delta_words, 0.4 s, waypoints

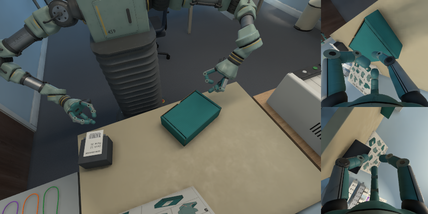R -368 606 382, 82 14 -55, 12 -99 -8, 29, tips 0 -25 146, 18 11 146, -18 11 146. L 194 568 495, -51 82 -27, 74 57 35, 9, tips 0 0 147, 16 -9 108, -17 -9 109. Base. Camera 704, -6 81 58, 100 7 0

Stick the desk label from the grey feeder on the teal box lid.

R left 2 down 15 near 19 tipaway 0 open 4t500500500i502502500m498502500 L right 0 open 1i500500500m500500500
